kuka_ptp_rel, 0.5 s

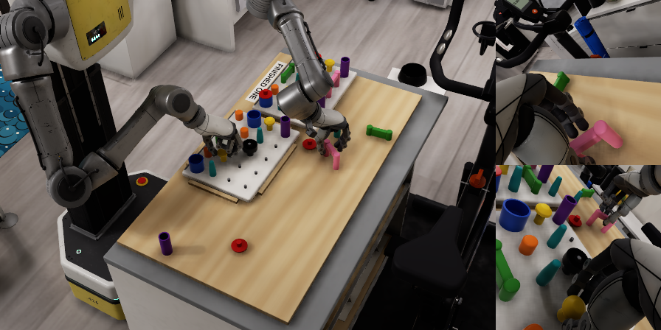R joints 25 28 -57 126 13 -83 43, 490 -27 896, 0 0 -100, 85 53 0, 25, tips 15 28 134, 26 69 135, 7 69 135, -11 47 60. L joints 72 25 -75 56 -136 85 -76, 747 130 887, 0 0 -100, -59 -80 0, 31, tips 14 -25 134, 25 -73 135, 7 -72 135, -11 -43 71. Torso joints 804. Base. Camera 1244 -1077 2190, -37 58 -72, 87 50 -5

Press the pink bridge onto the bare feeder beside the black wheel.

R: PTP_REL {A1 -0.25, A2 -0.03, A3 -0.15, A4 -0.44, A5 -0.28, A6 0.55, A7 -0.09}
R: GRIP(10.0)
R: SET_thumb({thumb_x -1.0, thumb_y 0.0, thumb_z 0.0})
L: PTP_REL {A1 0.01, A2 -0.17, A3 0.00, A4 -0.28, A5 -0.02, A6 -0.09, A7 -0.08}
L: GRIP(13.0)
L: SET_thumb({thumb_x 1.0, thumb_y -6.9, thumb_z 0.0})
L: SET_index({index_x 0.0, index_y 7.3, index_z 0.7})
L: SET_middle({middle_x 0.0, middle_y 8.5, middle_z 0.5})
